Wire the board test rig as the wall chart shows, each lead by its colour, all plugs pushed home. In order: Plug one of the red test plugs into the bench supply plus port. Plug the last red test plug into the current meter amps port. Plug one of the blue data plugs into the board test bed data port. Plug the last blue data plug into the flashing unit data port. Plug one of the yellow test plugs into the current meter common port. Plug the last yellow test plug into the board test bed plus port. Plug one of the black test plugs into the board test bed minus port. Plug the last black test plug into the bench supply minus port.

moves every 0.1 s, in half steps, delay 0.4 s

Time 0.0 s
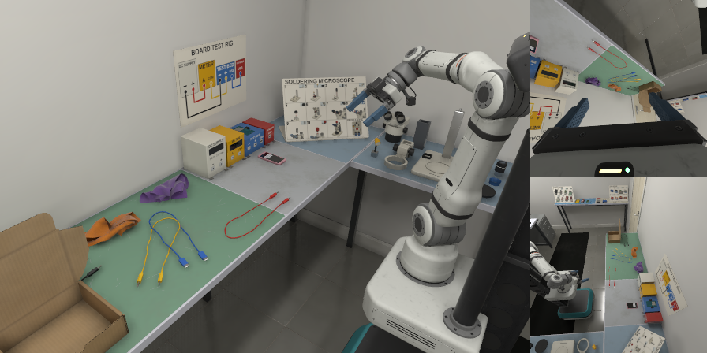C531 R570608524429568483524500403110e623561442

hold
B502500504
B508500514
B517500531
B525501549
R496500499 B532501566
B537502582
B541503594
B544503603
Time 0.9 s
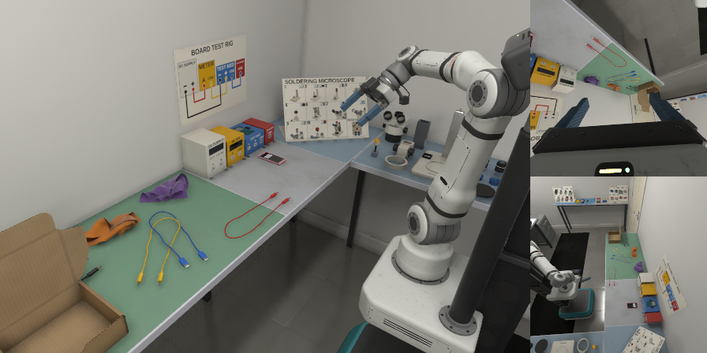C531 R563608524429568481527501404110e620561444

B545505609
R494502497 B543504607
R502500500500498500500 B538504604
B536508592
B529506574
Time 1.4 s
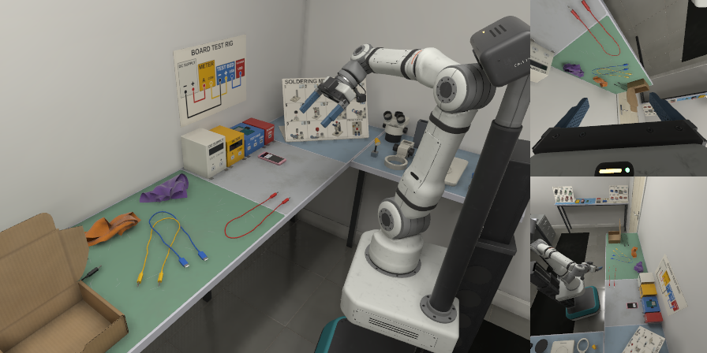C531 R531607518435568466547501412110e605561451

B519504555
B513509528
R495502495500502500500
hold
hold
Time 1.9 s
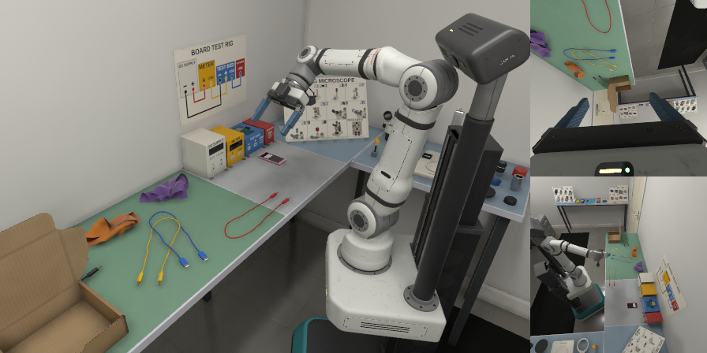C531 R502608501447568449570500429110e590561457

hold
hold
hold
hold
hold
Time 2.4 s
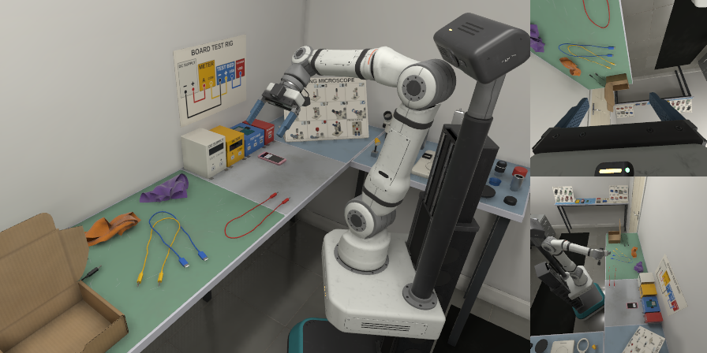C531 R499608498448568448571500430110e587561457

hold
R501514504501500494487 B500500500
R504530511505502487474
R510554522509504475500
R513576531513504466464
R520600546521504455500
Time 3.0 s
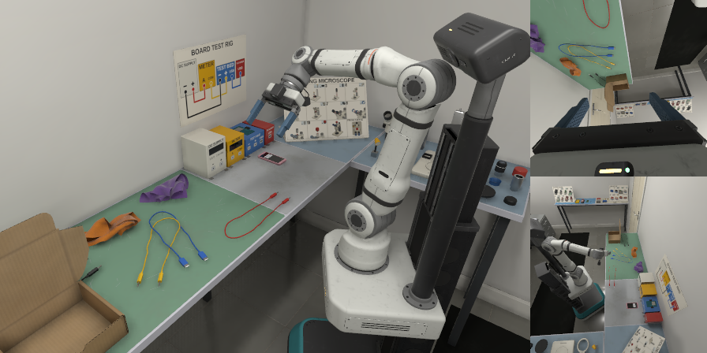C531 R499608498448568448571500430110e587561457

R532614557528504448470
R536616568535500445500
R537612576541496445475
R531600583548492450500
R522588588551488455480
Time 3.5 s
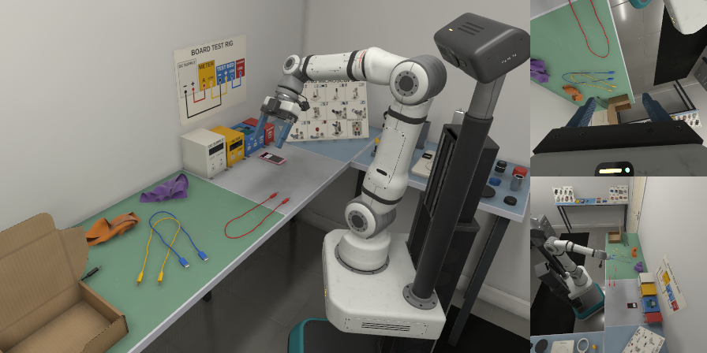C531 R502625506466584457568490427081e584560463

R512574588552482463500
R499562583551476469494
R487544567543476478500
R482532552535478486500
R483520535524484492500
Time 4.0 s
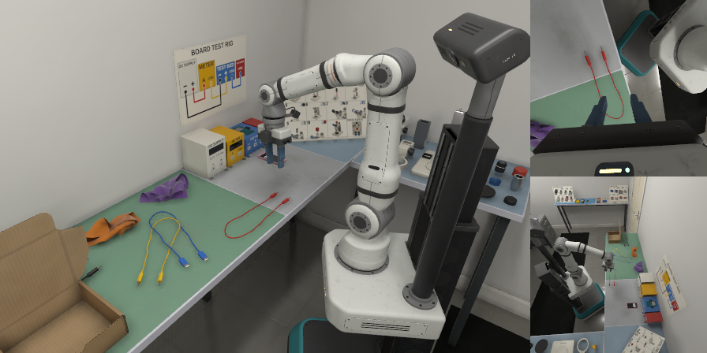C531 R511653526511599493565487425038e570560476

R488512522515488495500
R492506511
hold
hold
hold
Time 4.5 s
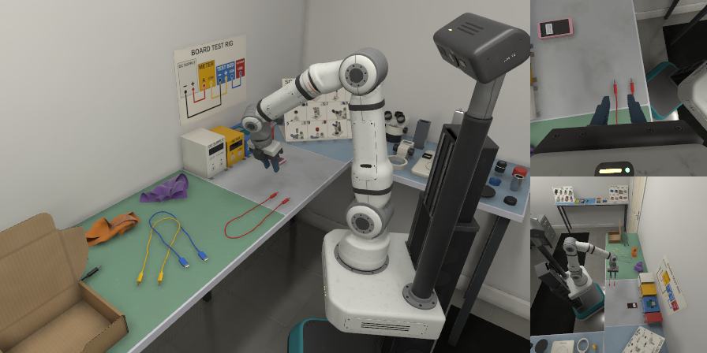C531 R508664543527591530577499436032e558561483

R502510500
R502522500502500500500
R502542500
R500560500
R500568500
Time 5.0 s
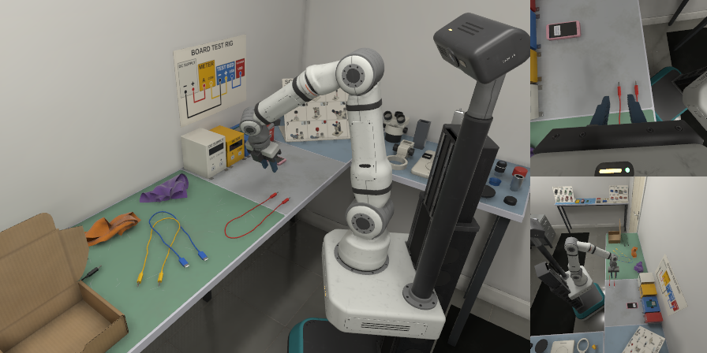C531 R507665544527590534579500438032e557562483

R500564500
R502548498
R502532500
hold
R500504500
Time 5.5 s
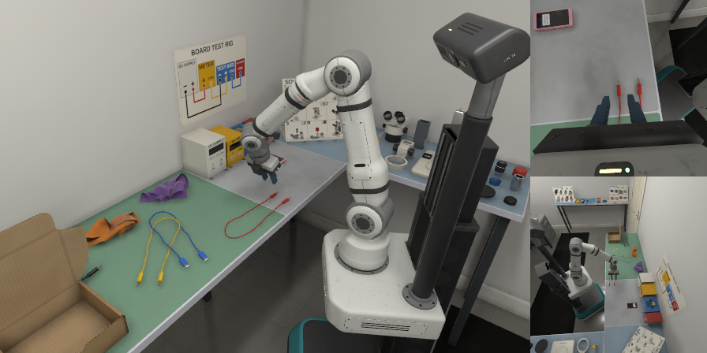C531 R507679544527590535579500438032e551564487

hold
hold
R503510505500500500497
R508522512
R513536519500502500500
R514544521500502500494
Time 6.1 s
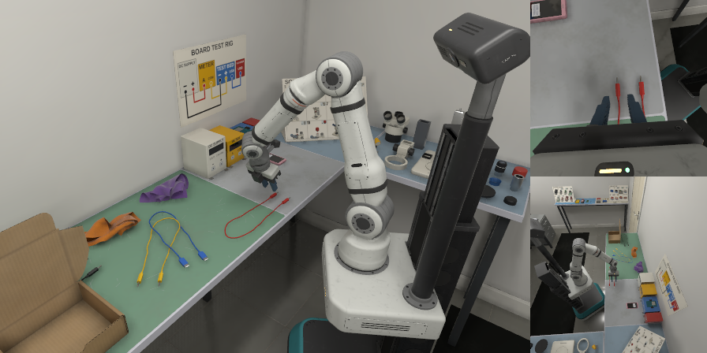C531 R507685544527590535579500438032e546566490

R512540514500502500500
R505528507
R502514502
R502504500
hold
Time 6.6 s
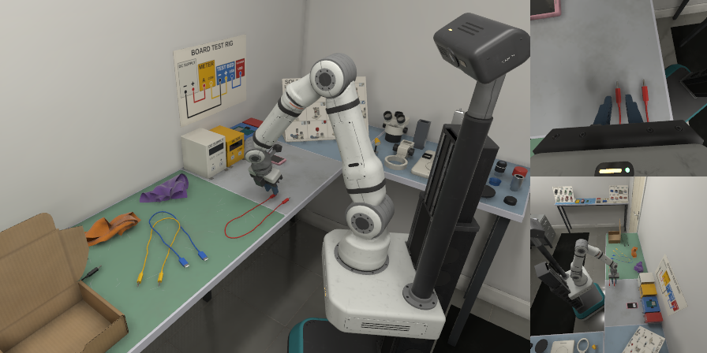C531 R509692548528590535578500437023e542568495

hold
hold
R500504500
R500508500
R500510500
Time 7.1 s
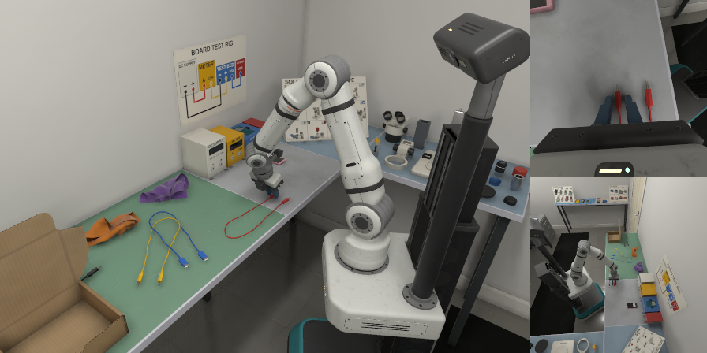C531 R510696549528590535578500437023e540569497

R500510500
R500500500
hold
hold
hold
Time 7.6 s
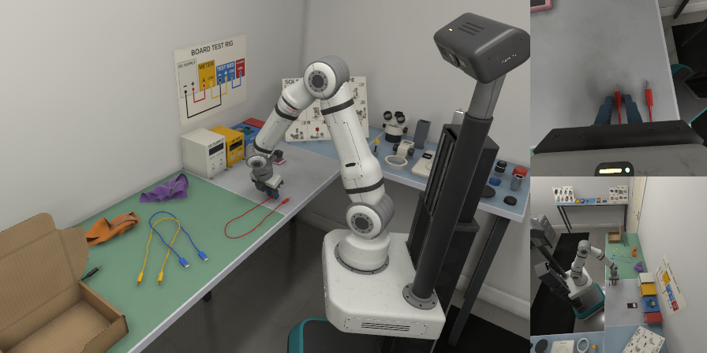C531 R510697549528590535578500437023e539570497

hold
hold
R500500502500500500477
hold
hold
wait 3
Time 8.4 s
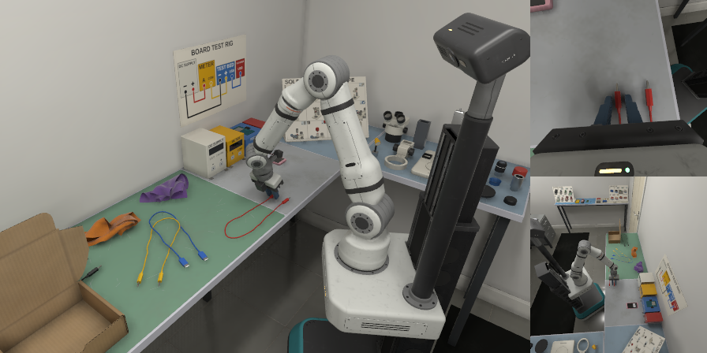C531 R510697549528590534578500437023e539570497

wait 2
R500492500
R500482500500498500500
R495472505500490500500
R490464512500482500500
R480458521500468500500
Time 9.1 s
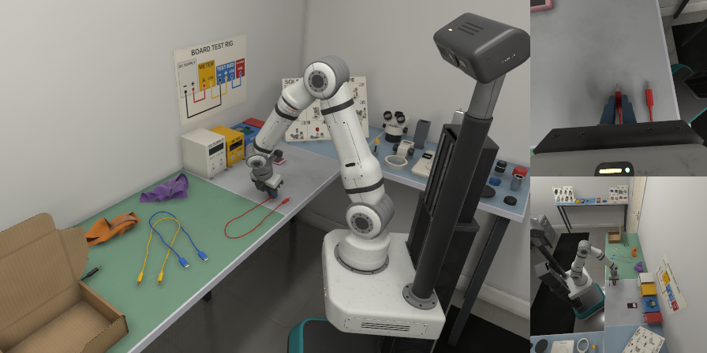C531 R510697549528590534578500437010e539570497

R472456527500456500500
R467460535500448500500
R462466540500442500500
R460474541500440500500
R458482541500438500500
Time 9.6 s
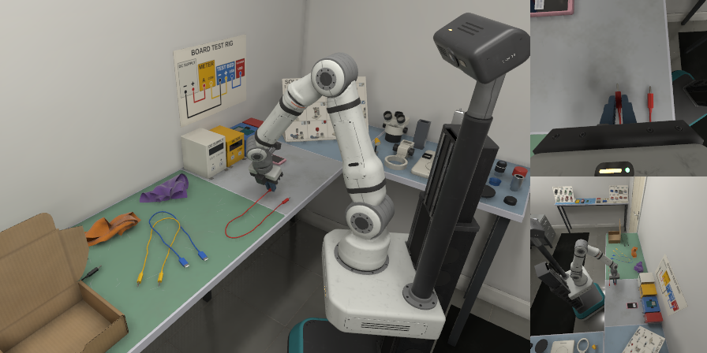C531 R508689551522590538586500449010e545567494

R455490542500438502500
R455496542502440502500
R455496542502440500500
R456498541500440500500
R458498539500444500500
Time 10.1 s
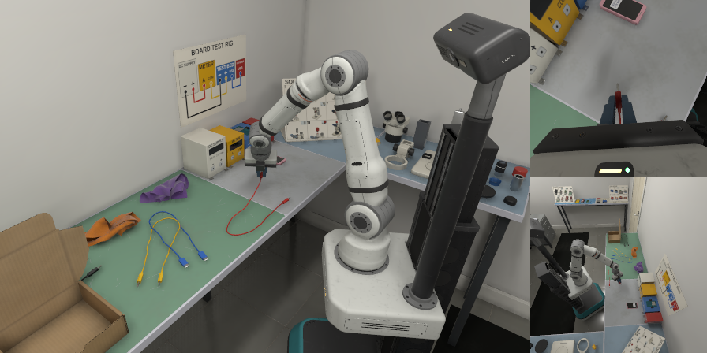C531 R498681561501590543600499499010e550565493

R462498538502448500500
R463500536502450500500
R458504537500452500500
R459510535500462500500
R464516530500474500500
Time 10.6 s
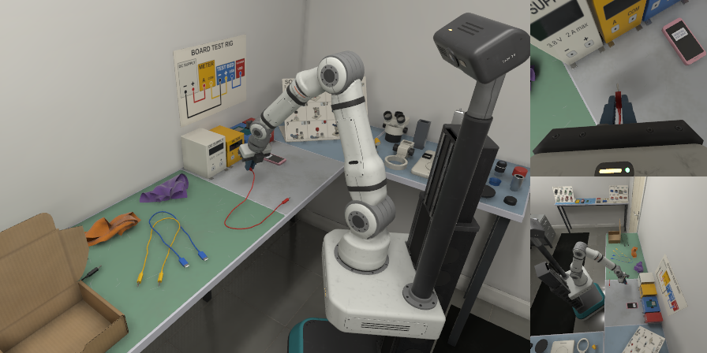C531 R486680572478590537586500551010e548567500

R472516521502484500500
R481514515
R488508508
hold
hold
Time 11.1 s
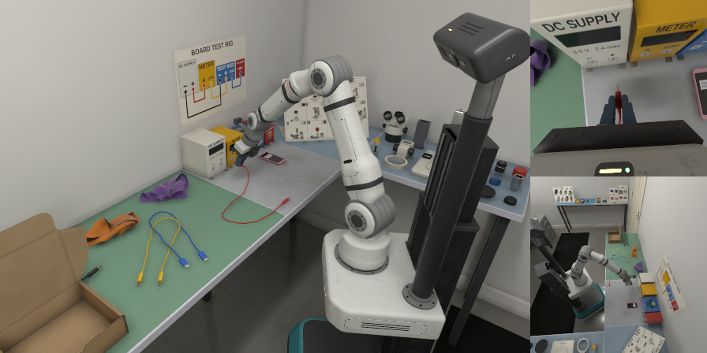C531 R475682581466590526562501579010e543573510

hold
hold
R495504503
R488508508
R479516514
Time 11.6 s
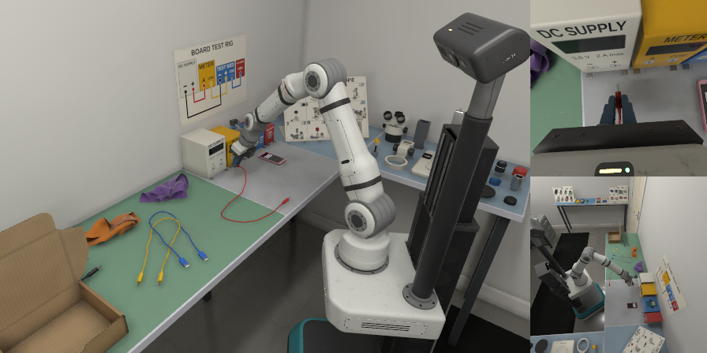C531 R472684584465590526559500581010e541575513

R472520517
R472518519
R474512518
R479506512
R484502509
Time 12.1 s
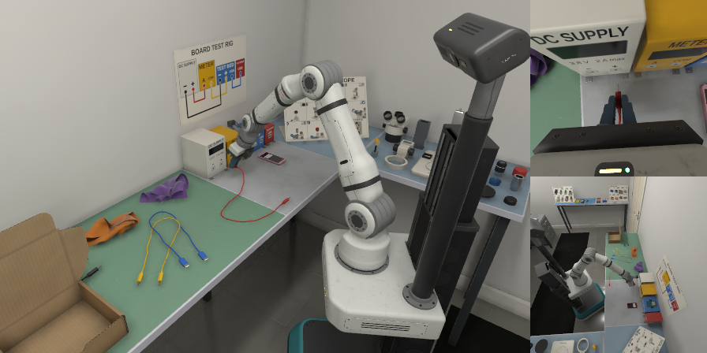C531 R469687586465590526559500581010e539577515

R488500508
R493500505
R497500504
hold
hold
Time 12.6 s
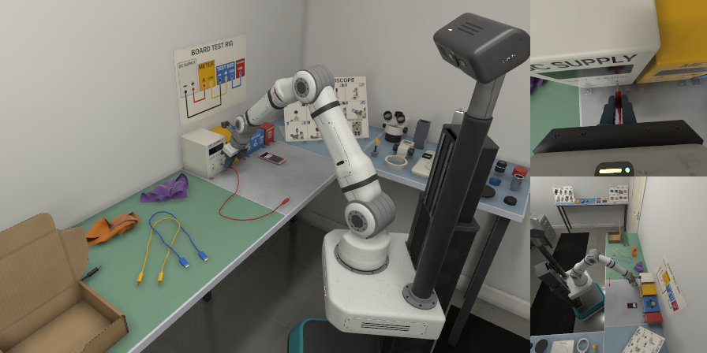C531 R463689589465590526559500581010e534581519

R495500503
R491500506500500500500
R486500510
R483500513
R484500511
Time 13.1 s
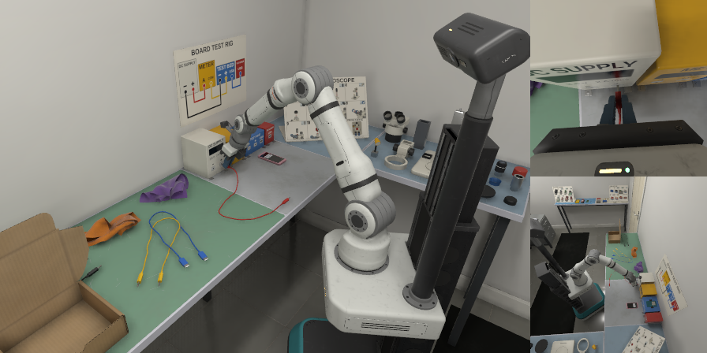C531 R463689590465590526559500581010e534582519

R483502513
R486502512
hold
hold
R498500502
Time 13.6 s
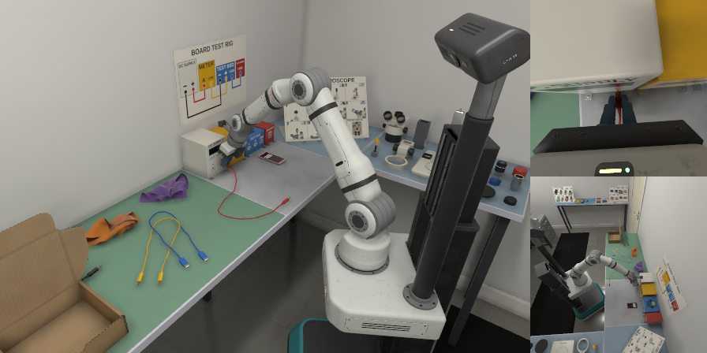C531 R460689592466590525559500581010e532584521

R502500498
R505500497
R505500497500500500500
hold
hold
R502500498498500500517
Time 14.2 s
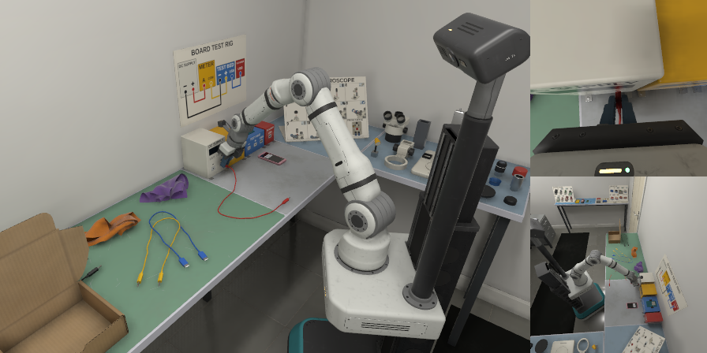C531 R460689592465590526559500581010e532583520

hold
hold
hold
R500500500
hold
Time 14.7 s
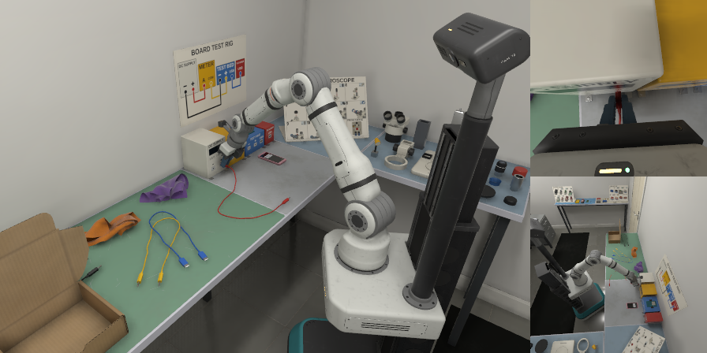C531 R460689592464590525559500581015e532583520

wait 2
R505492497500500500480
R510484492500500500492
R517470487500502500500
R524460482500506500507
R536460470500514500500
R547466458500526500503
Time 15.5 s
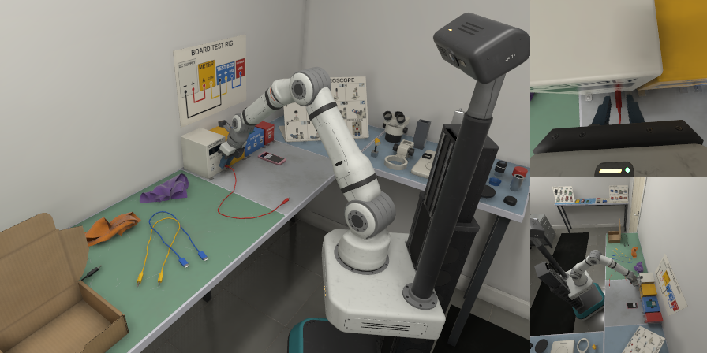C531 R461689591465590525559500581027e533583520

R557480446500540500500
R564492439500552500500
R565500435500556500500
R565502435500558500500
R567504433498560500500
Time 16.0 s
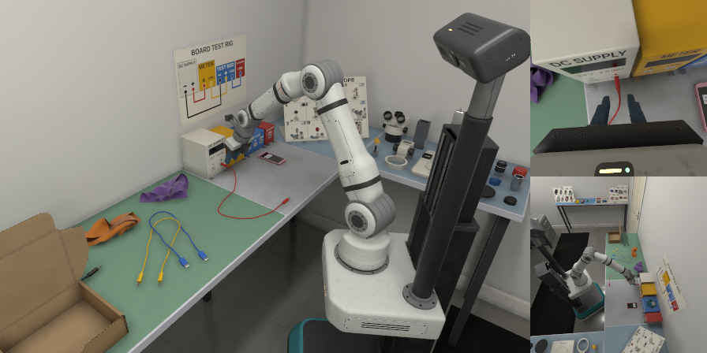C531 R469680585468590529567500574031e540575511

R572504430498562498500
R574504429498564498500
R575502427500564500500
R575504427500564500500
R573506426498564500500
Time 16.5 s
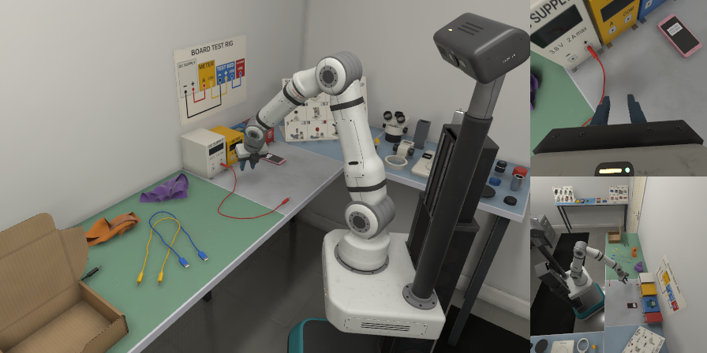C531 R487679568486590542595500532031e548567497

R570512430498560498500
R565518437498556498500
R552526451498546500500
R539530467498534500500
R525526484498518498500
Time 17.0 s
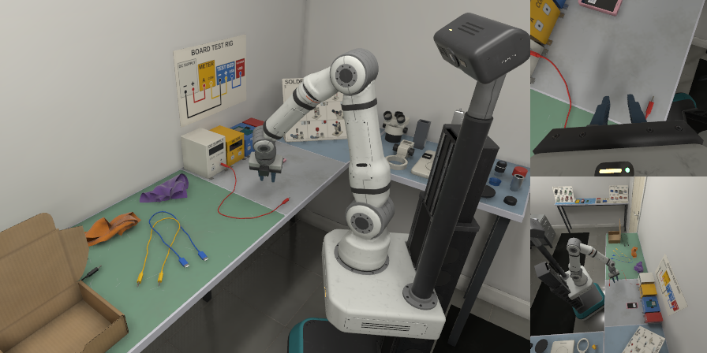C531 R506680548511590543597501475031e555563486

R513520496500508500500
R506512501
hold
hold
R501512504498500500495
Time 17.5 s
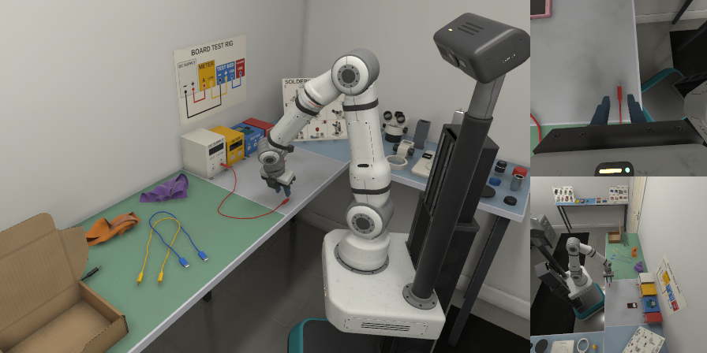C531 R519687537526590536582500442031e554563485

R504526509498500500491
R506534511
R504534509
R503528505
R500518500
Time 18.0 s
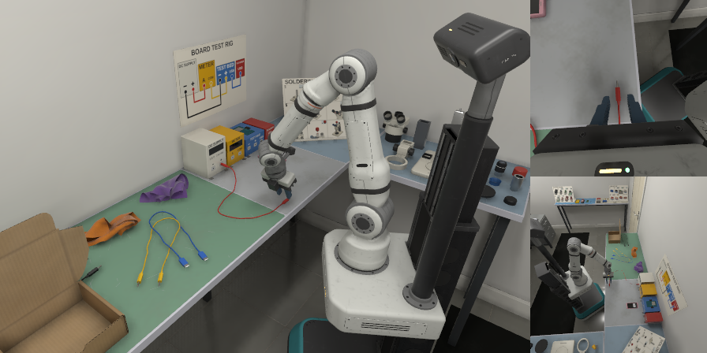C531 R520689538526590536581500441031e553563487

R500508498
hold
R500502500500502500500
R500502500500502500478
hold
